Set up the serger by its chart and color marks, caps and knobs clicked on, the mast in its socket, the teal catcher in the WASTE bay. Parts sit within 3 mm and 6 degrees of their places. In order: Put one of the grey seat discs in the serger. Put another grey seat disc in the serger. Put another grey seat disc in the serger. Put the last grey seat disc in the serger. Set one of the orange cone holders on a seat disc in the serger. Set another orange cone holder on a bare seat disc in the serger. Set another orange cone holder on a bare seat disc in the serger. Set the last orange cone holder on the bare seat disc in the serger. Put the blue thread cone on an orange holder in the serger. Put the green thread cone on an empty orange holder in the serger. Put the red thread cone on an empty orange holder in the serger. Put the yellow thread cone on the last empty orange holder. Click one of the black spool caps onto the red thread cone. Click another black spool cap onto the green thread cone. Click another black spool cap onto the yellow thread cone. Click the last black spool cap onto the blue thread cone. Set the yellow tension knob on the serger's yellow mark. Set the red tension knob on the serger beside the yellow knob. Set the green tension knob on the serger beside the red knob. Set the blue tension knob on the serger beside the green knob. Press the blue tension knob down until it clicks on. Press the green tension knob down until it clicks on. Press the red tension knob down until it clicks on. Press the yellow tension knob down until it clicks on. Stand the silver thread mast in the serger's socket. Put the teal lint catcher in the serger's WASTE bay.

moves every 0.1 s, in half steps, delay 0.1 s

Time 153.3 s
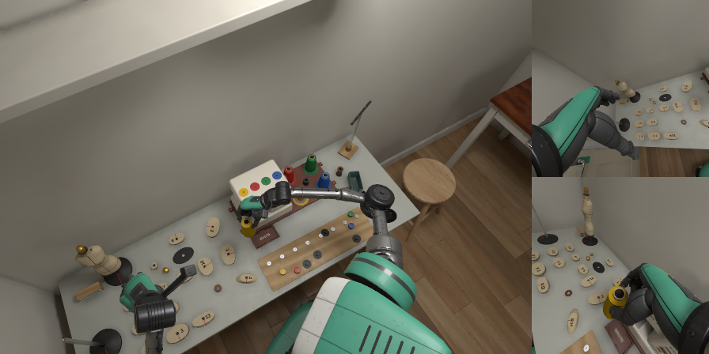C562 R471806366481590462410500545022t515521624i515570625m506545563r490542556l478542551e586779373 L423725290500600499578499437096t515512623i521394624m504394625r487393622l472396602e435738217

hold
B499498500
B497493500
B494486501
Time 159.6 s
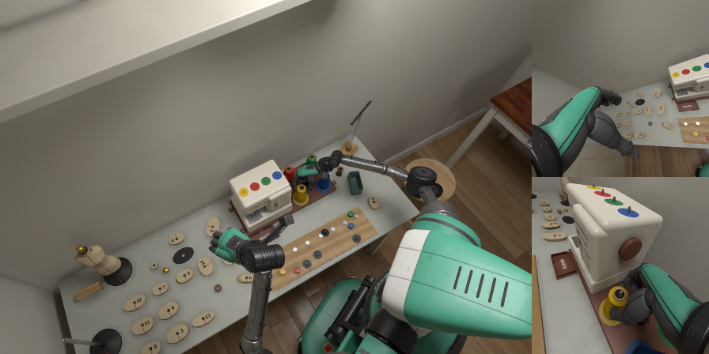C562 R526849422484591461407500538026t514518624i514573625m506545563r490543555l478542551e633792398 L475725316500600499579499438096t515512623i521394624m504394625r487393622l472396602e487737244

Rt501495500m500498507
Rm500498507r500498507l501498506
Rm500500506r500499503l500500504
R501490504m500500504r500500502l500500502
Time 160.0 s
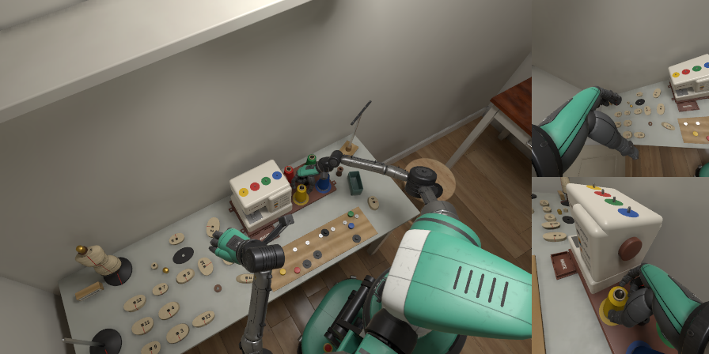C562 R526849422484591461407500538034t515513624i515580625m506543570r490541561l478540556e633792398 L475725316500600499579499438096t515512623i521394624m504394625r487393622l472396602e487737244

R505470511m500500503r500500502l500500502
R512450516501498501500m500500502
R519438515504498502500r500500502
R534432498511494500500r500500502l501500501
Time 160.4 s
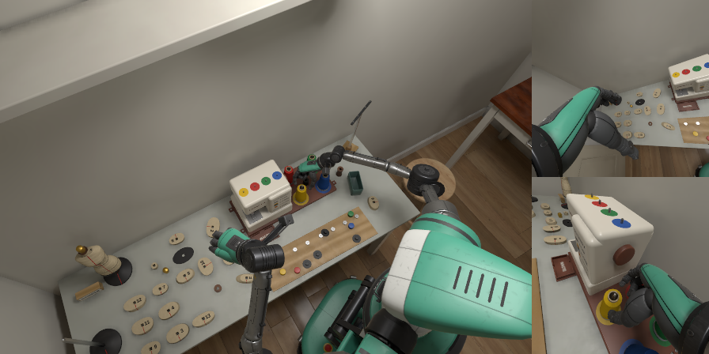C562 R528841425483591462407499537034t515513624i515580625m506543574r490541564l478540558e634789399 L475725316500600499579499438096t515512623i521394624m504394625r487393622l472396602e487737244

R553430472521488502500
R568442450527484502500
R574464436527478502500r500499501l500499501
R571488430527474502500
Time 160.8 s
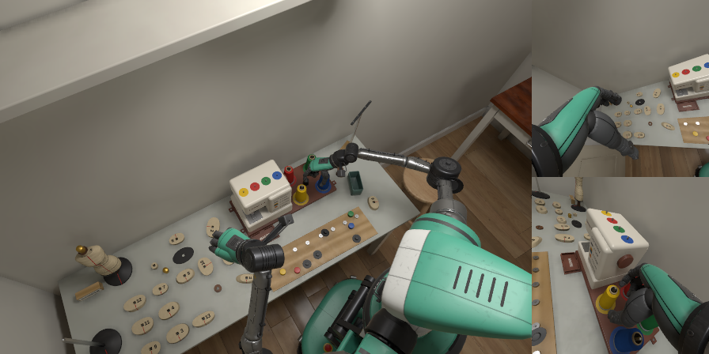C562 R538829420485595474405493530034t515513624i515580625m506543574r490541565l479540559e649779400 L475725316500600499579499438096t515512623i521394624m504394625r487393622l472396602e487737244

R567506431525470501500
R564516434521468499500
R560522438518466499500
R557528441514466498500
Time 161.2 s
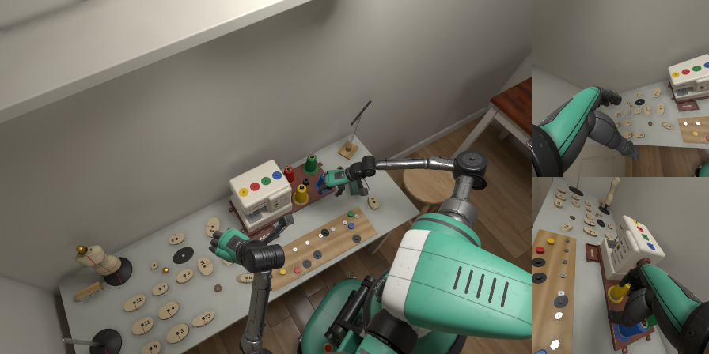C562 R555830404487599492401488505034t515513624i515580625m506543574r490540566l479539560e664763396 L475725316500600499579499438096t515512623i521394624m504394625r487393622l472396602e487737244

R555530442513464496500
R552532445510462496500
R550532445507462493500
R550536445506462492500
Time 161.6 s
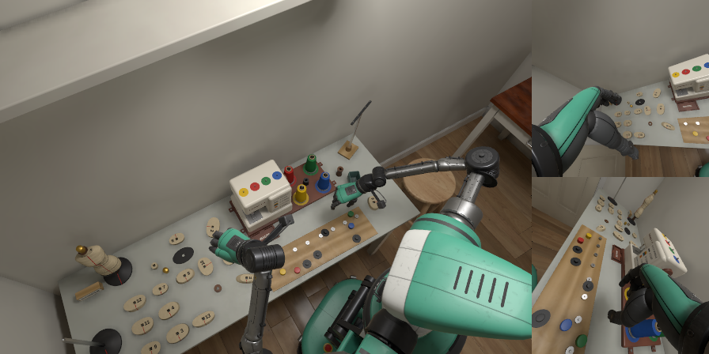C562 R567837393491600499403491477034t515513624i515580625m506543574r490540566l479539560e668753393 L475724316500600499579499438096t515512623i521394624m504394625r487393622l472396602e487737244

R551538443503462492500
R554542441502464493500
R556546436500464492500
R551546443500472492500
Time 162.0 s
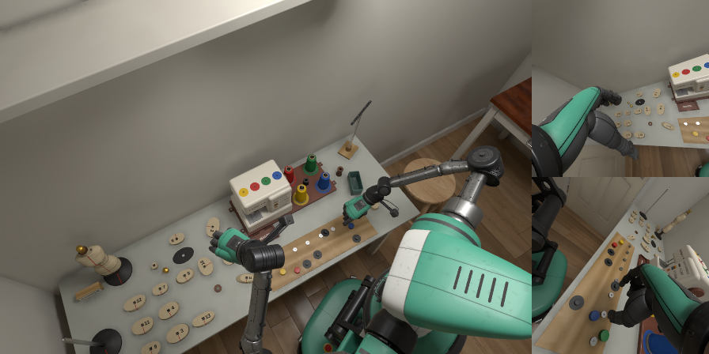C562 R578845380497600500413497451034t515513624i515580625m506543574r490540566l479539560e669751392 L475725316500600499579499438096t515512623i521394624m504394625r487393622l472396602e487737244

R539540454500484494500
R523526472
R509512489
R503502497
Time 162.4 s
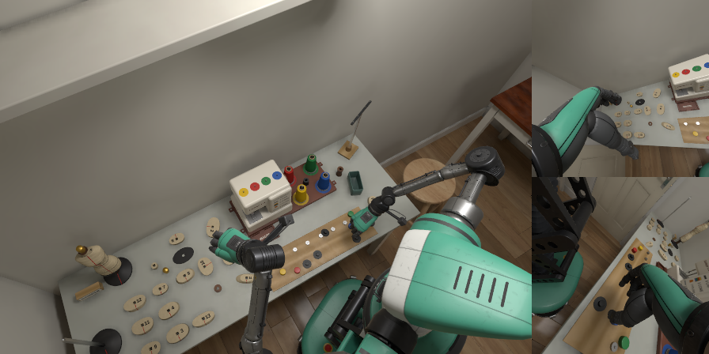C562 R586853372500600500418500442034t515513624i515580625m506543574r490540566l479539560e669752392 L475724316500600499579499438096t515512623i521394624m504394625r487393622l472396602e487737244

hold
hold
R500522500t501505500i500495500
R500546503
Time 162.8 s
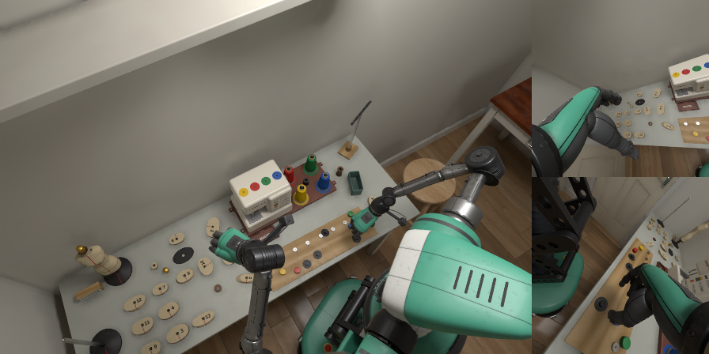C562 R586853372500600500418500443034t515513624i515580625m506543574r490540566l479539560e669752392 L475724316500600499579499438096t515512623i521394624m504394625r487393622l472396602e487737244

R500566503t501505500i500495500
R501572504t500504500i500495500
R503564500t500504500i500495500
R501546499t500504500
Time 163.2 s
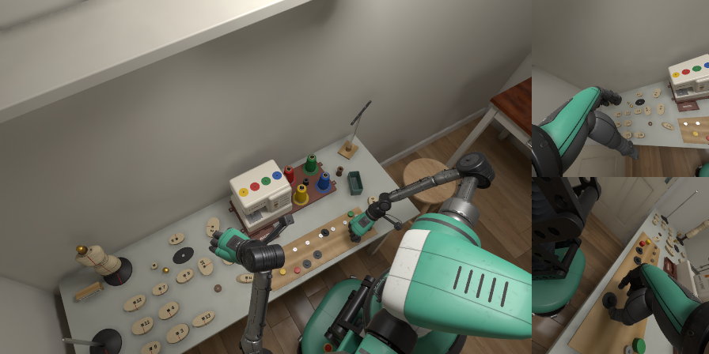C562 R586867372500600500418500443024t515519624i515573625m506543574r490540566l479539560e667762394 L475725316500600499579499438096t515512623i521394624m504394625r487393622l472396602e487737244

R500524500i500496499
R500508500t500513497i501486497m500500498r500501498l500501498
Rt500502500i500498500m499500500r500501500l500501500
Rt499498500i499504501m500500501
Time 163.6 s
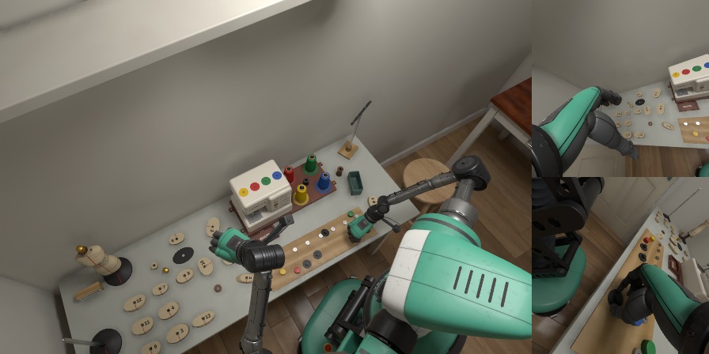C562 R586872372500600500418500443012t515527623i516564624m506543573r490540565l478539559e666768394 L475724316500600499579499438096t515512623i521394624m504394625r487393622l472396602e487737244

Ri499509502r500500501l501500501
Rt500494501i500505500
Rt500497501
Rt500504500i499496500
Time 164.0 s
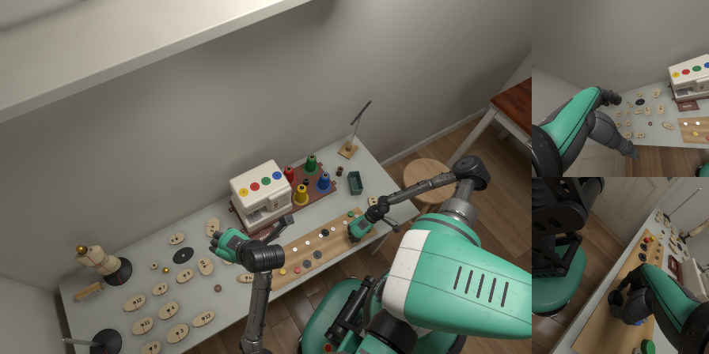C562 R586872372500600500418500443020t515522624i516570625m506543575r490541566l479539560e666768394 L475724316500600499579499438096t515512623i521394624m504394625r487393622l472396602e487737244

Rt500506500i499497501
Rt500506500
Rt500505500i500494500
Rt500505500i500493500
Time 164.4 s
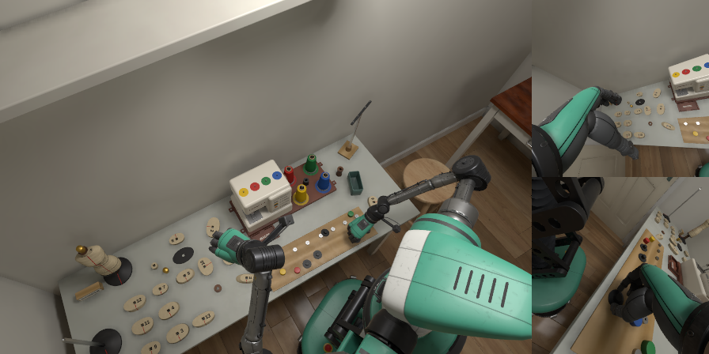C562 R586872372500600500418500443014t515527625i515568626m506543575r490541566l479539560e666768394 L475724316500600499579499438096t515512623i521394624m504394625r487393622l472396602e487737244

Rt500505500i501492500
Rt500505500i500498499
Rt500505500
Rt501510497i502485496m500500499r500500499l500500499
Rt502522492i505473491m500500497r500500497l500500497
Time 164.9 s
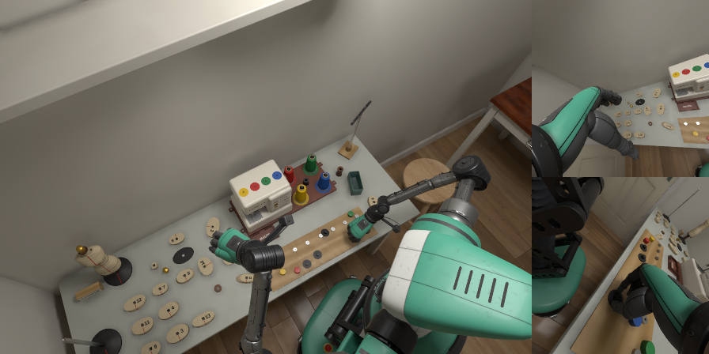C562 R586872372500600500418500443008t515531625i515565626m506544575r490541566l479539560e666767394 L475725316500600499579499438096t515512623i521394624m504394625r487393622l472396602e487737244

Rt504533484i507462482
Rt504535484i506462481m500500497r500500497l500500497
R503494500i503463481m500500497r500500497
R498472504m500500497l501501498
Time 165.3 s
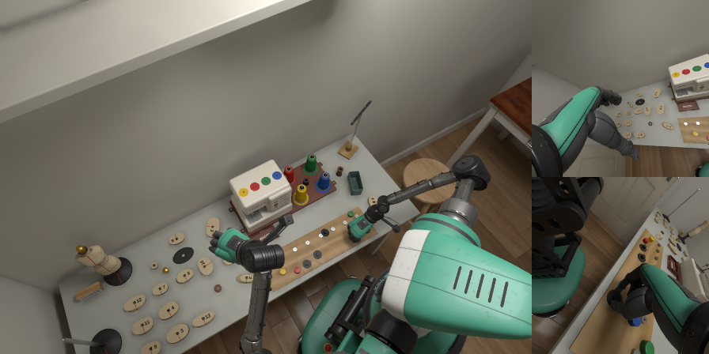C562 R585872372499600500418499443007t516531625i518562626m506544572r490541563l479539557e666767394 L475725316500600499579499438096t515512623i521394624m504394625r487393622l472396602e487737244

R488446511500504500500t504536483m500500497r500500497l501501498
R468426522500514500500m500500497l500501498
R449422537500522500500m500500497r500500497l500500498
R435430551500530500500
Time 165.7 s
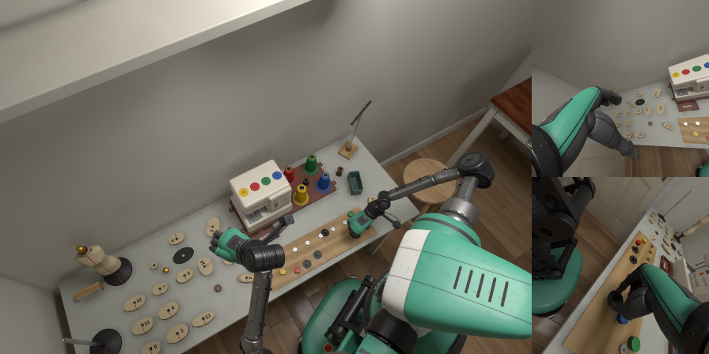C562 R583861375500600500416500447008t516530625i516561626m507544568r491541560l479541554e667761394 L475724316500600499579499438096t515512623i521394624m504394625r487393622l472396602e487737244

R428442560500534500500m500500497r499501498l500501498
R426454564500536500500
R429460567501538501500
R433464566501540501500m500501498r500501499
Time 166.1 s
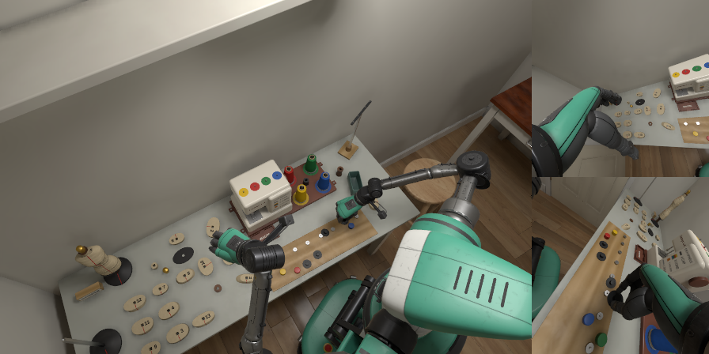C562 R568848387500600500405500468008t516530625i516561626m507544564r490541557l478541552e665763395 L475724316500600499579499438096t515512623i521394624m504394625r487393622l472396602e487737244

R437466565501540501500
R440468565501538501500e466532513
R442470566501538501500
R443470568501538501500
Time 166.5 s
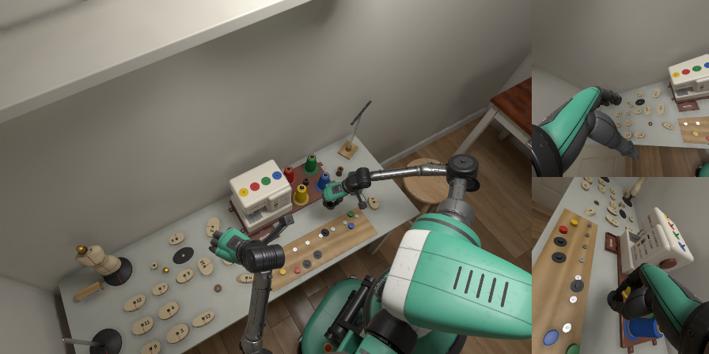C562 R556842399500600500400500493008t516530625i516562626m507545562r490542556l478542551e659771397 L475724316500600499579499438096t515512623i521394624m504394625r487393622l472396602e487738244

R444470569500540500500
R446470571501540499500
R446468573503538500500
R444468578501538501500
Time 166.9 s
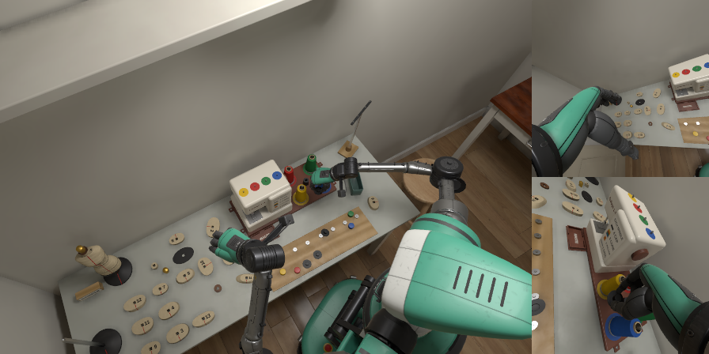C562 R542835416500600500403500525008t516530625i516562626m507545562r490542556l478542551e649779400 L475724316500600499579499438096t515512623i521394624m504394625r487393622l472396602e487738244

R441472583501538501500
R437478585503536500500
R431492582503532500500
R426516567503526500500
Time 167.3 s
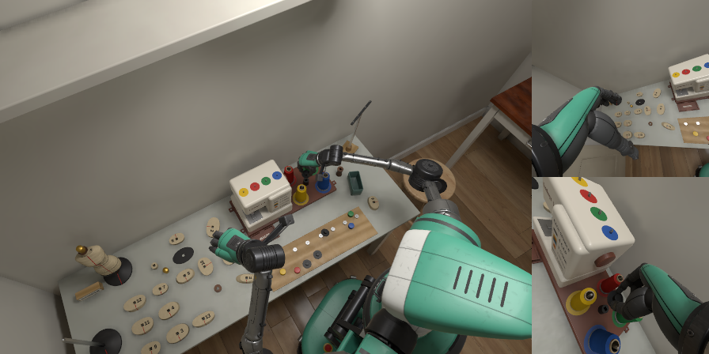C562 R529828434500600500414500551008t516530625i516562626m507545562r490542556l478542551e633785401 L475724316500600499579499438096t515512623i521394624m504394625r487393622l472396602e487738244

R431534549503520500500
R448542527503510500500
R469538510
R487522504
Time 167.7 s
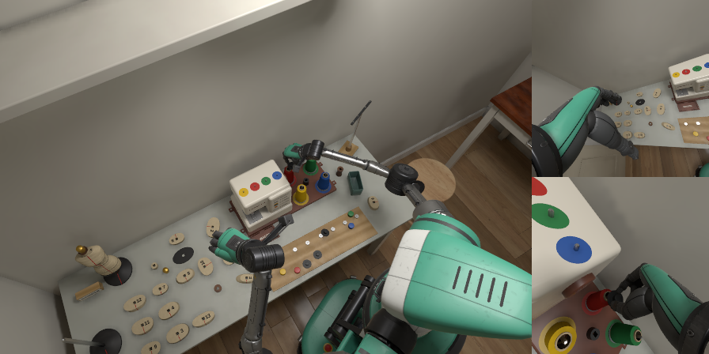C562 R514834445500600500423500563008t516530625i516562626m507545562r490542556l478542551e613788399 L474725316500600499579499438096t515512623i521394624m504394625r487393622l472396602e487738244

hold
hold
hold
R501504501499500501500
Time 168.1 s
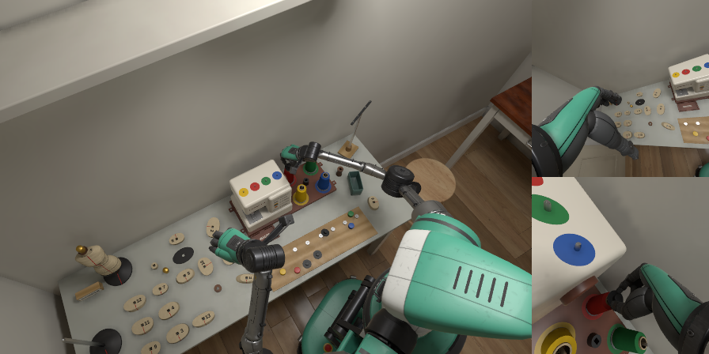C562 R513837445500600501422500563008t516530625i516562626m507545562r490542556l478542551e611789398 L475724316500600499579499438096t515512623i521394624m504394625r487393622l472396602e487738244

R500506503494500503500e501494501
R501506504493500504500
R503504506494500503500
R503510503494500503500
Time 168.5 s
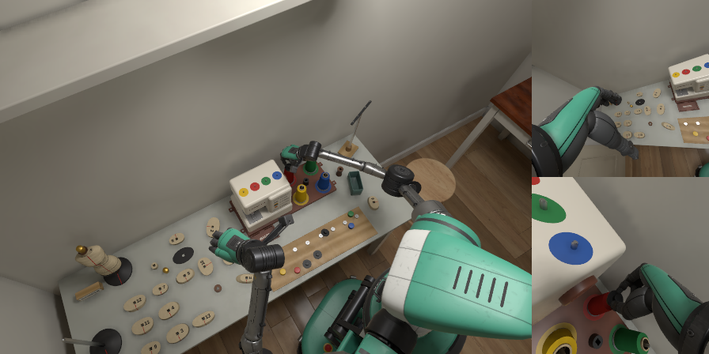C562 R512838446498600498422500563008t516530625i516562626m507545562r490542556l478542551e611788398 L475724316500600499579499438096t515512623i521394624m504394625r487393622l472396602e487737244

R501512501
R500514500
R500516500
R500520500
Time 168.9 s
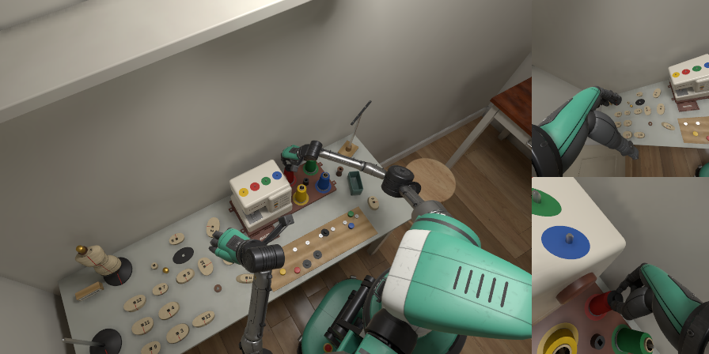C562 R513840446497600495422501563008t516530625i516561626m507545562r490542556l478542551e611789398 L475725316500600499579499438096t515512623i521394624m504394625r487393622l472396602e487738244

R501528499
R501538499499500499500
R503546500
R503546500
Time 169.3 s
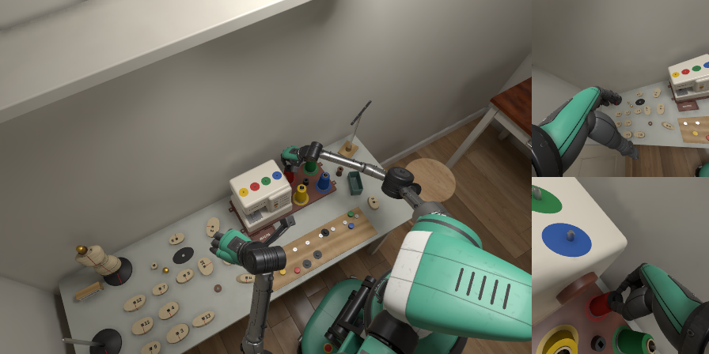C562 R512841446495600496423499563009t515529625i516560626m507545562r490542556l478542551e610790398 L475724315500600500579500438096t515512623i521394624m504394625r487393622l472396602e487737244

hold
R503534500
R503522500
R503512500
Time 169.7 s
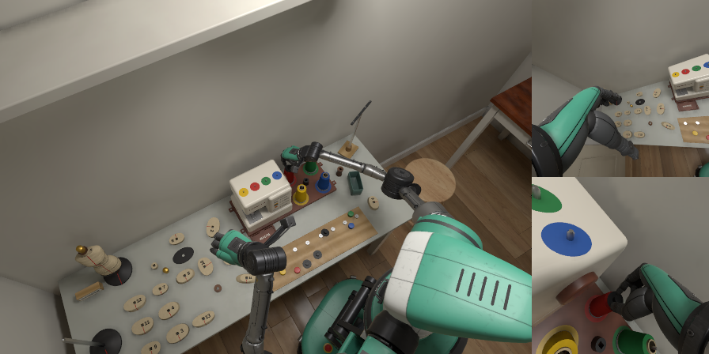C562 R512841446495600496423499563009t514528625i516560626m507545562r490542556l478542551e610790397 L475724315500600500579500438096t515512623i521394624m504394625r487393622l472396602e487738244

R503504500
R504502499
hold
hold
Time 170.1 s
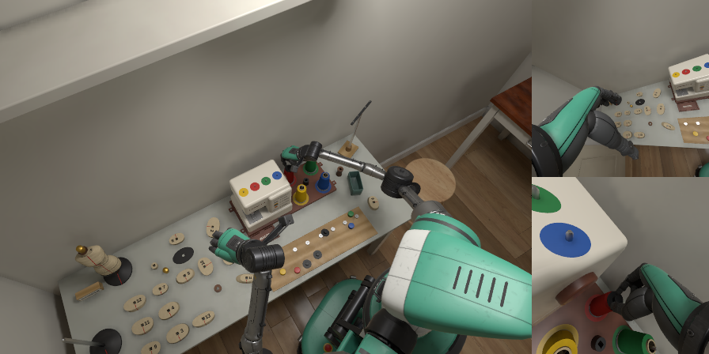C562 R512841446496600495422500563009t515528625i516560626m507545562r490542556l478542551e611790398 L475725316500600499579499438096t515512623i521394624m504394625r487393622l472396602e487738244

R501502499t504537483i506467482r500501499
Rt503528489i504476488m500500502r500500501l500500501
Rt501509497i501495497m500499505r500499503l501498503
Rt499496499i498509499m500499509r500498508l501498507
Rt499493500i498511500m499501508r500499505
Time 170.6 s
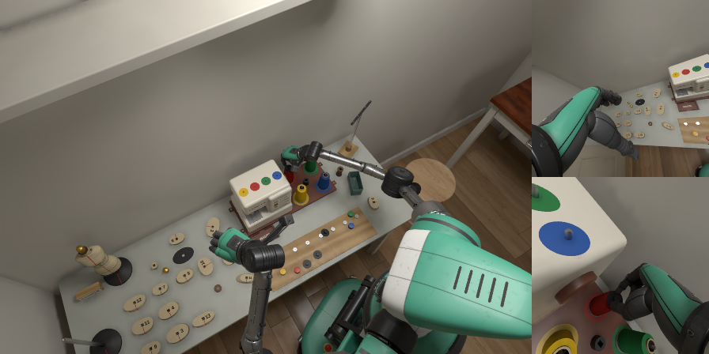C562 R513841446496600495423500563009t516529625i517561626m507544564r490542557l478541552e611790398 L475724316500600499579499438096t515512623i521394624m504394625r487393622l472396602e487737244

Rt500492500i498511500m500500504
Rt500493500i499506500m500500502r500500502l500500502
Rt500495500i500501500m500500502
R501494501t500499500i500499500m500500502r500500502
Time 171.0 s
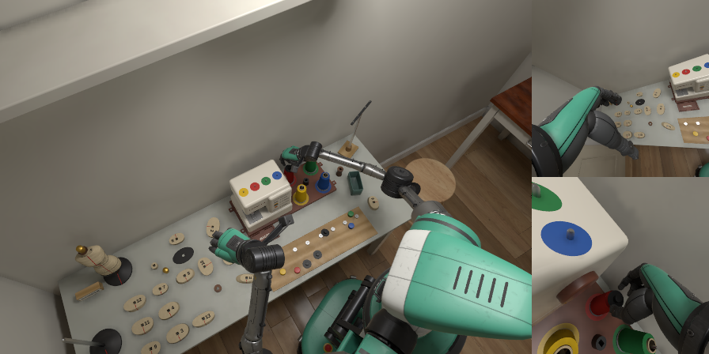C562 R513841446497600495422501563021t515522624i515572625m506544572r490541563l479539558e611790398 L475725316500600499579499438096t515512623i521394624m504394625r487393622l472396602e487737244

R504476502t500502500r500500502
R511456497
R532446484
R555448465
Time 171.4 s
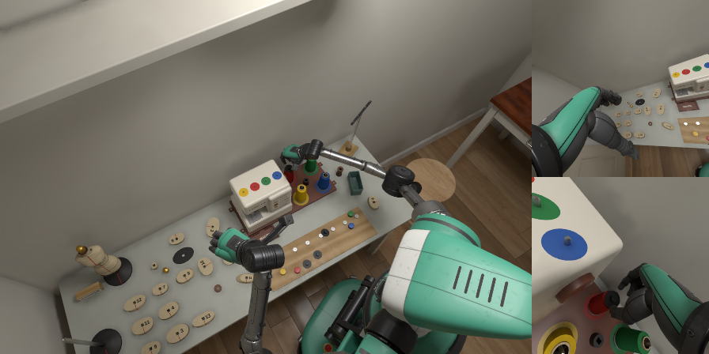C562 R514837446497600495422501563021t515522624i515572625m507544574r490540566l479539559e612789399 L475725316500600499579499438096t515512623i521394624m504394625r487393622l472396602e487737244

R567466440501500499500
R566484418e590486505
R556500405500500497500
R548512399500500497500
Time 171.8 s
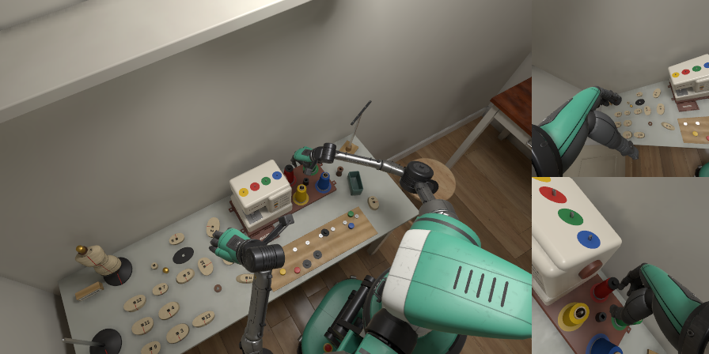C562 R527829434497600497423500563020t515523624i515572625m507544574r490540566l479539559e630786401 L475724316500600499579499438096t515512623i521394624m504394625r487393622l472396602e487737244

R541520395501500499500
R538526395501500499500
R538530398500498497500
R540534399500498497500
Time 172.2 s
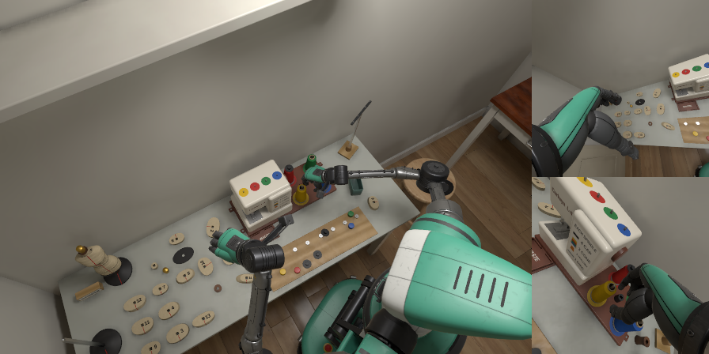C562 R536832413498600499423499564020t515523624i515572625m507544574r490540566l479539559e642785399 L475725316500600499579499438096t515512623i521394624m504394625r487393622l472396602e487737244

R540540402501500499500
R539544405501500499500
R539552411
R539556422500500497500e512516489
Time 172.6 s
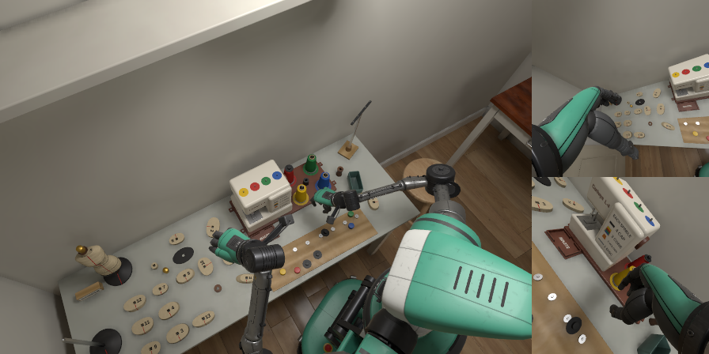C562 R545841392499600500423499563020t515523624i515572625m507544574r490540566l479539559e648787397 L475724316500600499579499438096t515512623i521394624m504394625r487393622l472396602e487737244

R528556446
R516546471
R507528487
R502510496
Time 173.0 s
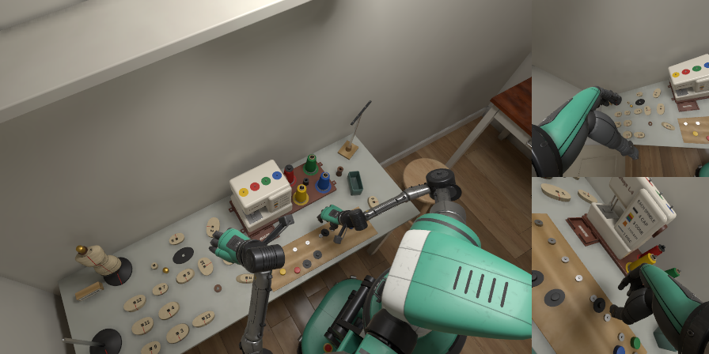C562 R551852380500600500423500564020t515523624i515572625m507544574r490540566l479539559e650791394 L475724316500600499579499438096t515512623i521394624m504394625r487393622l472396602e487738244

hold
hold
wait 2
R499498501
hold
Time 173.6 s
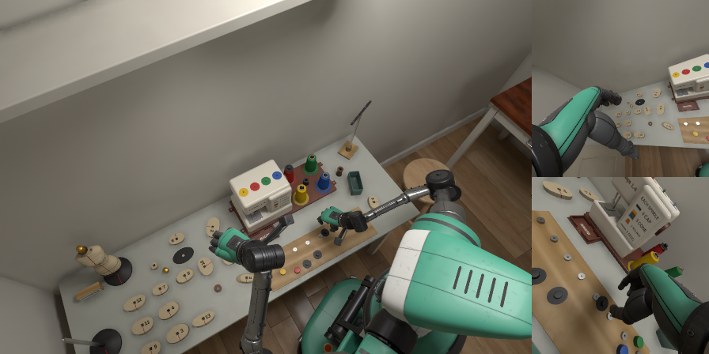C562 R551853379500600500423500564020t515523624i515572625m507544574r490540566l479539559e650791394 L475724316500600499579499438096t515512623i521394624m504394625r487393622l472396602e487738244

hold
hold
R503512503496500504500
R505524506491502511500
R510534507487504515500
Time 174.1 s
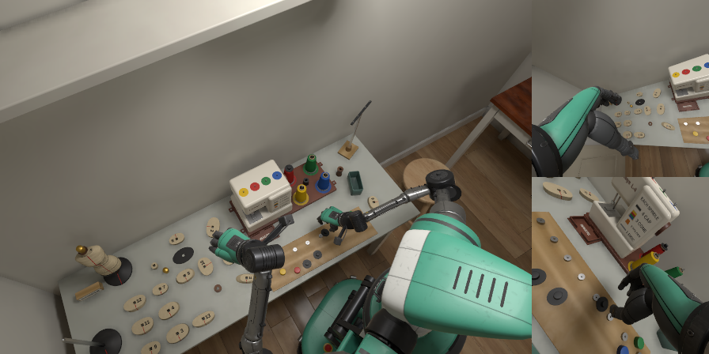C562 R551854380499600499423500564020t515523624i515572625m507544574r490540566l479539559e651791394 L475725316500600499579499438096t515512623i521394624m504394625r487393622l472396602e487738244

R511542509484506518500
R511550506484506518500
R508554503485504514500
R503548500490502510500
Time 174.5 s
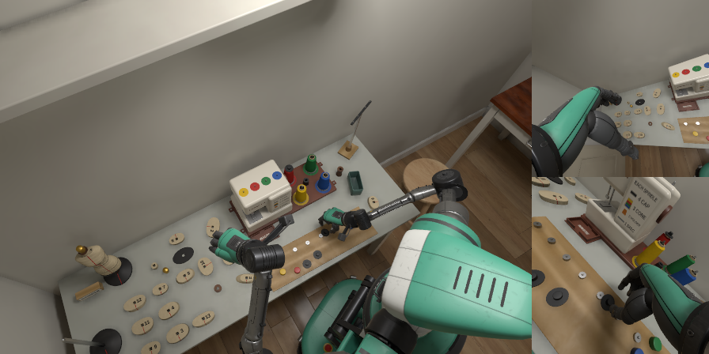C562 R553863381487598488426498567020t515523624i515572625m507544574r490540566l479539559e656789393 L475724316500600499579499438096t515512623i521394624m504394625r487393622l472396602e487738244

R497538497
R497520497
hold
hold
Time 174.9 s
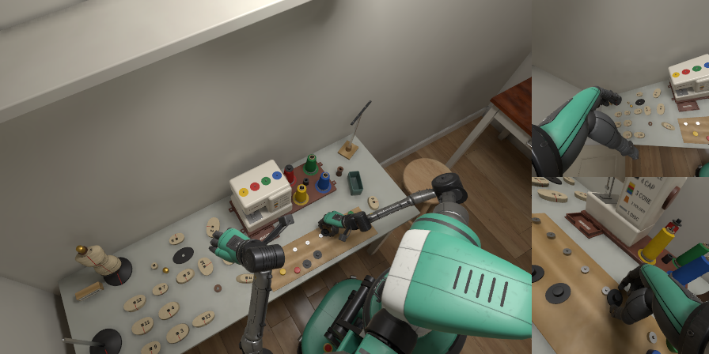C562 R552871381482597484426498568020t515523624i515572625m507544574r490540566l479539559e656792391 L475725316500600499579499438096t515512623i521394624m504394625r487393622l472396602e487738244

Rt500502500i500498500
R500500500t500504500i500496500
hold
Rt500504500i500496500
Rt500504500i500501500
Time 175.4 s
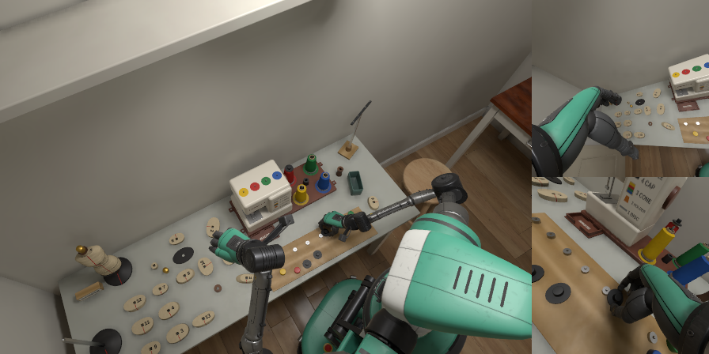C562 R552871380482597484426498568016t515525624i515569625m507544574r490540566l479539559e656792391 L475724316500600499579499438096t515512623i521394624m504394625r487393622l472396602e487738244

Rt500504500
Rt500504500
Rt500504500
Rt500504500
